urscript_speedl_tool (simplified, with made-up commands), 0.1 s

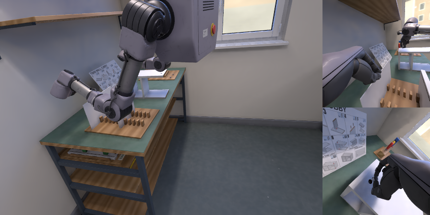R -274 394 1407, -1 100 2, -1 -2 100, 3, tips 15 32 108, 22 56 109, 5 45 65, -12 42 58, -28 39 52. L -462 360 964, 36 75 56, 40 42 -82, 0, tips 14 -38 123, 20 -48 125, 5 -50 124, -11 -51 122, -37 -88 109. Base. Camera 1417, -5 47 88, 99 11 0

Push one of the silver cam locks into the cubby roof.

right: speedl(in_tool([0.000, -0.001, 0.030, 0.00, 0.00, -0.09]), a=5)
right: rq_move(255)
right: set_thumb([0.000, 0.000, 0.000])
right: set_index([0.000, 0.000, 0.000])
right: set_middle([0.000, 0.000, 0.000])
right: set_ring([0.000, 0.000, 0.000])
right: set_little([0.000, 0.000, 0.000])
left: speedl(in_tool([0.000, 0.000, 0.000, 0.00, 0.00, 0.00]), a=5)
left: rq_move(255)
left: set_thumb([0.000, 0.000, 0.000])
left: set_index([0.000, 0.000, 0.000])
left: set_middle([0.000, 0.000, 0.000])
left: set_ring([0.000, 0.000, 0.000])
left: set_little([0.000, 0.000, 0.000])
set_base([0.000, 0.000, 0.00])
